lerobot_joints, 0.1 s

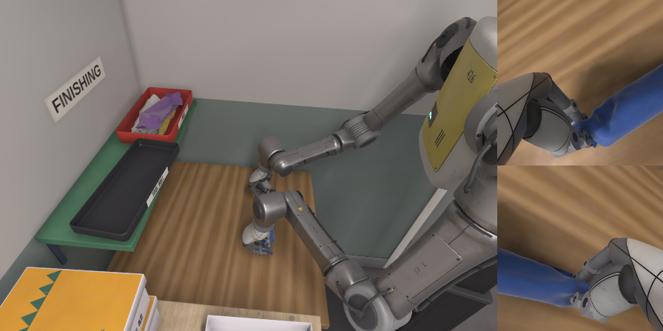R joints 21 14 -45 83 17 -84 44, 514 -108 45, -49 -7 -87, 87 2 -49, 0, tips 19 49 132, 27 64 136, 6 58 134, -11 54 131. L joints 11 16 -43 95 14 -86 64, 456 108 46, -47 -19 -86, -83 -25 50, 0, tips 17 -41 135, 25 -57 136, 7 -55 136, -11 -52 131. Torso joints 938. Base. Camera 363 647 885, 22 -71 -66, -94 -33 4
{"right_j1.pos": 21.0, "right_j2.pos": 13.6, "right_j3.pos": -45.0, "right_j4.pos": 82.8, "right_j5.pos": 16.6, "right_j6.pos": -84.4, "right_j7.pos": 44.2, "right_grip.pos": 0, "right_thumb_x.pos": 18.6, "right_thumb_y.pos": 49.4, "right_thumb_z.pos": 131.9, "right_index_x.pos": 27.0, "right_index_y.pos": 63.9, "right_index_z.pos": 136.2, "right_middle_x.pos": 6.3, "right_middle_y.pos": 57.6, "right_middle_z.pos": 134.1, "right_ring_x.pos": -11.2, "right_ring_y.pos": 54.5, "right_ring_z.pos": 131.5, "left_j1.pos": 10.8, "left_j2.pos": 15.8, "left_j3.pos": -42.8, "left_j4.pos": 94.8, "left_j5.pos": 13.6, "left_j6.pos": -86.2, "left_j7.pos": 63.8, "left_grip.pos": 0, "left_thumb_x.pos": 16.9, "left_thumb_y.pos": -41.4, "left_thumb_z.pos": 135.1, "left_index_x.pos": 25.3, "left_index_y.pos": -56.7, "left_index_z.pos": 136.5, "left_middle_x.pos": 7.4, "left_middle_y.pos": -54.6, "left_middle_z.pos": 136.0, "left_ring_x.pos": -11.0, "left_ring_y.pos": -51.7, "left_ring_z.pos": 130.9, "t1.pos": 937.9, "forward.pos": 0.0, "left.pos": 0.0, "turn_left.pos": 0.0}

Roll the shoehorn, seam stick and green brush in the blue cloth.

{"right_j1.pos": 21.7, "right_j2.pos": 13.1, "right_j3.pos": -45.0, "right_j4.pos": 81.1, "right_j5.pos": 16.7, "right_j6.pos": -83.4, "right_j7.pos": 44.0, "right_grip.pos": 0, "right_thumb_x.pos": 20.5, "right_thumb_y.pos": 69.4, "right_thumb_z.pos": 122.0, "right_index_x.pos": 22.4, "right_index_y.pos": 45.4, "right_index_z.pos": 129.0, "right_middle_x.pos": 6.0, "right_middle_y.pos": 52.5, "right_middle_z.pos": 131.9, "right_ring_x.pos": -11.3, "right_ring_y.pos": 54.4, "right_ring_z.pos": 131.5, "left_j1.pos": 11.4, "left_j2.pos": 15.7, "left_j3.pos": -42.5, "left_j4.pos": 93.6, "left_j5.pos": 14.0, "left_j6.pos": -85.5, "left_j7.pos": 63.4, "left_grip.pos": 0, "left_thumb_x.pos": 20.5, "left_thumb_y.pos": -72.9, "left_thumb_z.pos": 120.6, "left_index_x.pos": 20.6, "left_index_y.pos": -36.7, "left_index_z.pos": 127.8, "left_middle_x.pos": 5.9, "left_middle_y.pos": -44.5, "left_middle_z.pos": 130.8, "left_ring_x.pos": -11.0, "left_ring_y.pos": -51.6, "left_ring_z.pos": 130.9, "t1.pos": 937.9, "forward.pos": 0.1, "left.pos": 0.0, "turn_left.pos": 0.0}
